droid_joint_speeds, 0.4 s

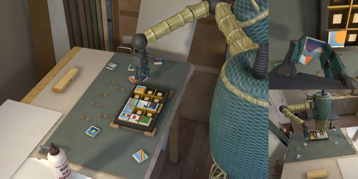R joints 111 64 61 115 -86 -78 -113, 658 -347 1011, 1 -1 -100, 32 95 0, 51. Torso joints 716. Base. Camera 86 961 2073, 34 -70 -63, -92 -38 -8

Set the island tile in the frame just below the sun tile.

[0.00, -0.04, 0.02, 0.41, -0.06, 0.02, -0.22, 0.59, 0.000, 0.000, 0.000, 0.000]
